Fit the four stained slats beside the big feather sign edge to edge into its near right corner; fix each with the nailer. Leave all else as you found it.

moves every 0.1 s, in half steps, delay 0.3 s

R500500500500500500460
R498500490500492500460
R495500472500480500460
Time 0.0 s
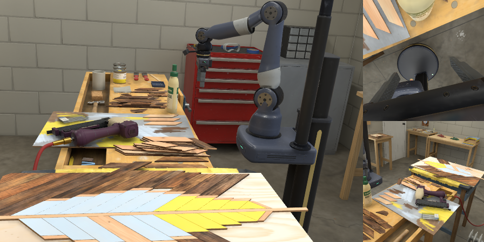C520 R530612709499600500493500600110e599521671

R491500447500460500460
R487502419500442500460
R482506399500426500463
R481512387498416500500
R480514381498412500500
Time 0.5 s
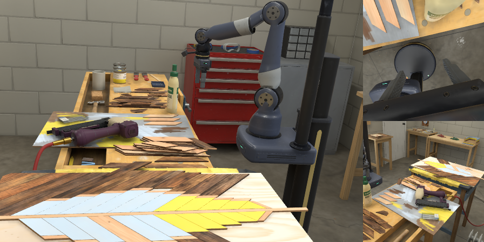C520 R528613700500600500471500596078e600521670

R479516380498410500500
R477516378500408500500
R477516380500410498500
R477518378498410499500
R477518380498412500500
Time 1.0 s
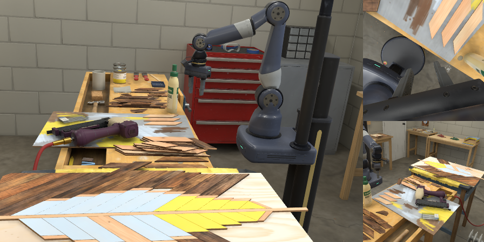C520 R523616668500600500411499546045e601521667

R477516378498410500500
R477516380498410500500
R477518380498410499500
R477516378498410499500
R477516378498410500500
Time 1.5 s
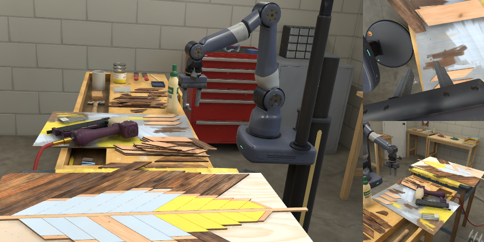C520 R517620638500600501404500471045e589522662

R477514380498410500500
R478510384498414500500
R481506396498424500500
R484502417498438500500
R489500445498458500500
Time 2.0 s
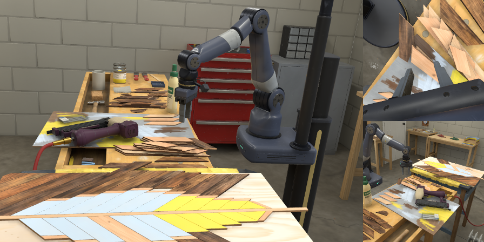C520 R511625604500600501459501409045e575528647

R493498473498478500500
R498498492
R502498500500498500500
hold
R500500502
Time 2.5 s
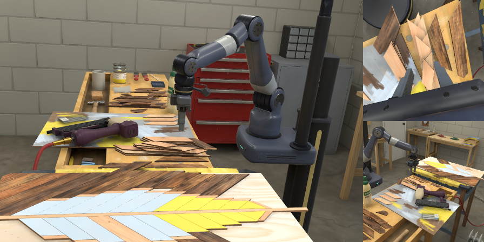C520 R507626584500600500508500400045e568535636

B502504500
B509515500
B517528500
B523539500
R500500498 B526545500
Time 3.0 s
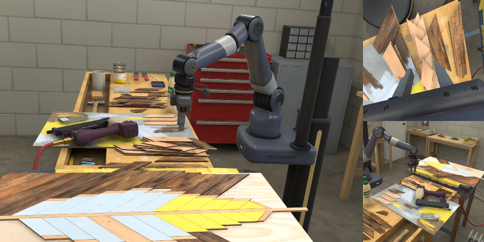C520 R507626583500600500509500400045e568535635

B526545499
B524540499
B518529500
B510516500
hold
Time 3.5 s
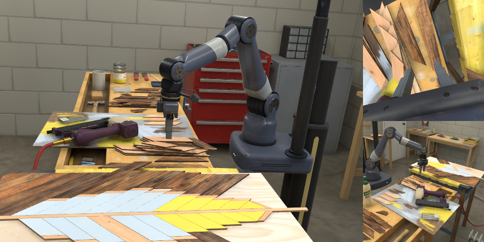C520 R495626560500600501508501400045e557535614

hold
hold
hold
hold
hold
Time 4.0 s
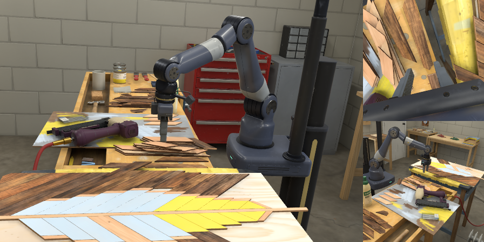C520 R492626555500600500508500400045e553535606

hold
R500516502
R502532501
R502538501
R502534501
R500522502
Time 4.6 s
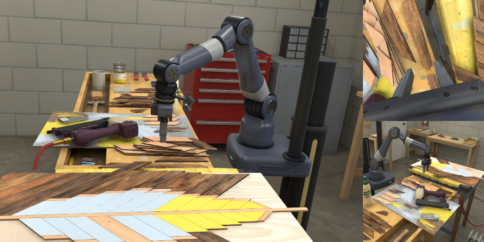C520 R492626554500600500508500400045e552535605

R500506502498500500500
hold
hold
hold
hold
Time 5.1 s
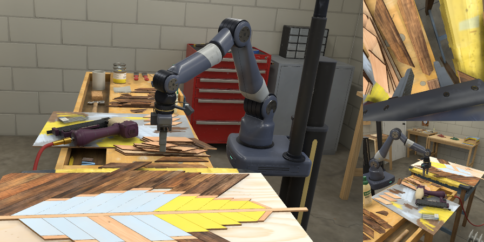C520 R492635554500600500508500400045e550537603

R503496503
R503496505
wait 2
R500498502
hold
R511504503
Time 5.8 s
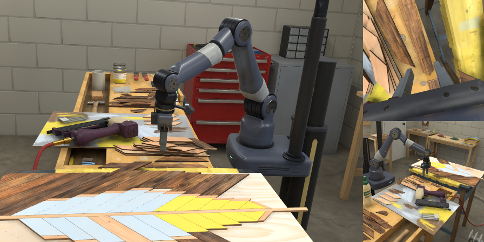C520 R492635554500600500508500400045e551537604

R532514503
R544532502
R540554503500498500500
R525560502
R511554502
R502542501
R500536502
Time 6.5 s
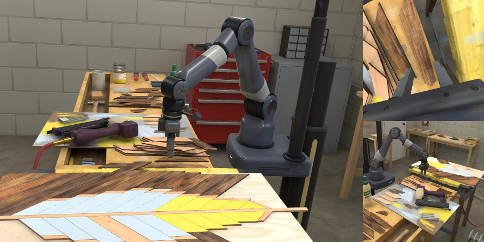C520 R500642554500600500509500400045e553536603

R500524502
R500510502
hold
hold
R501506504500500500484
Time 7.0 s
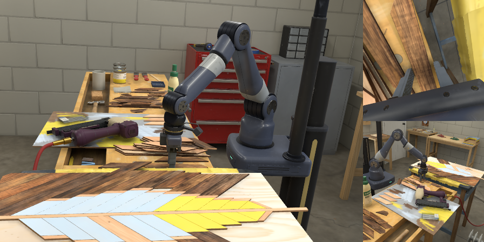C520 R501653554500600500509500400045e550539599

hold
hold
hold
hold
hold
R500496502500500500493
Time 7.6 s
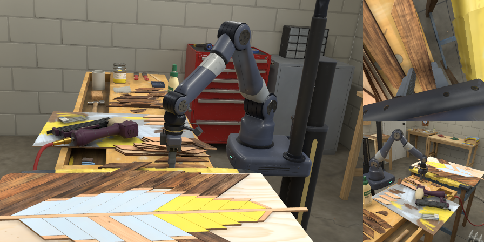C520 R501653554500600499509499400035e550539599

R500476502500500500504
R506452499500510500500
R513434495498528500500
R523430486496550501500
R536432479496572501500
R543440473496584501500
R544442471495590503500
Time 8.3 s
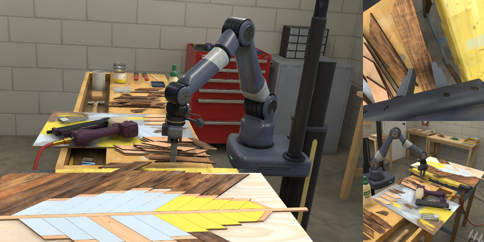C520 R503642553499600499494499400035e553536602

R546446470495592503500
R554452466495592503500
R560458461495592505500
R566462457498592507500
R566468459499590506500
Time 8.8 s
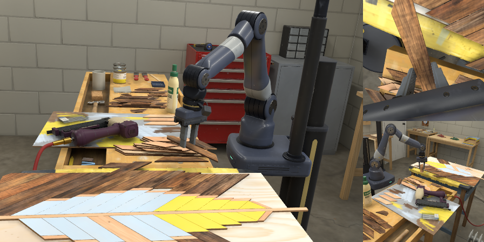C520 R515626545495600496424494436035e565530606

R568474457499592506500
R570482456499590506500
R566490459499584504500
R556494468499570504500
R540496478500550502500
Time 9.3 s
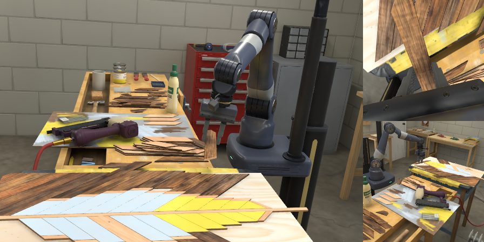C520 R533618532487599503402487516035e574528604

R524498488500530502500
R509500496
hold
hold
hold
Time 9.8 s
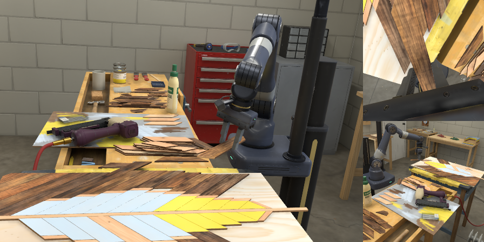C520 R545617525487599510421484560035e577531597

hold
hold
R499500502
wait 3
R518508489
R539518474
R561528456
R570536450
R569550452
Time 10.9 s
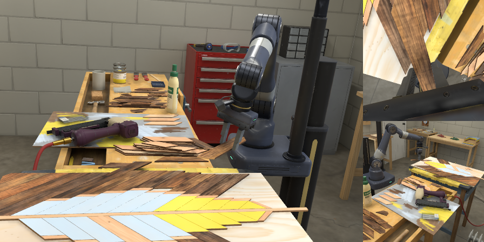C520 R545617525487599509421484560035e578531596

R553558464
R528554481
R509548496
R500540502
R499532502
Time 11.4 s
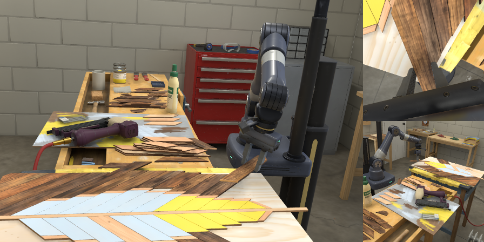C520 R563630512487599510421484559035e582538584

R499518502
hold
R499502502500500500500
hold
hold
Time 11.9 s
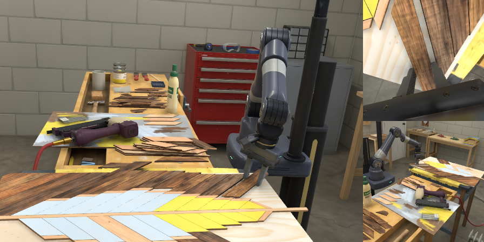C520 R564639511488599509421485560035e582540580

R496498501
R491494498
R485494497
R483498498
R487500499
R496498499500500500510
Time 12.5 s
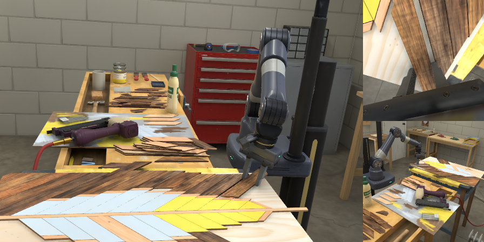C520 R562639511488599509421485560035e582541580

R500498500500500500505
R499498502
R493498504
R488498503
hold
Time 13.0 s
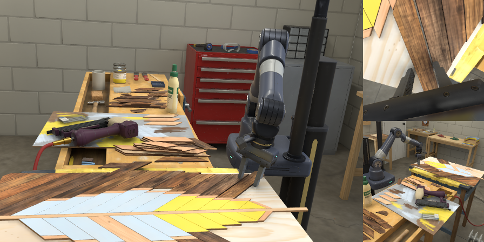C520 R560639510488599509421485559040e581541580

hold
hold
R502482500
R500466502500496500506
R488456517500480498500
R469456534500460498500
